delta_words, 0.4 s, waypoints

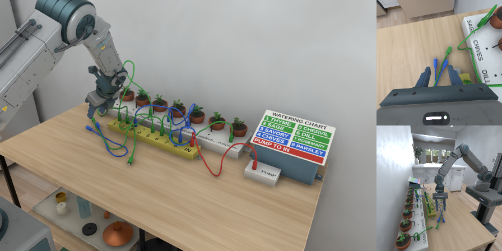R -324 542 996, -43 84 32, 58 -1 81, 44. Base. Camera 625, 2 51 86, 100 -4 0

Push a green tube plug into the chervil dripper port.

R left 26 down 21 away 46 tipaway 11 cw 25 tipleft 10 B500500500
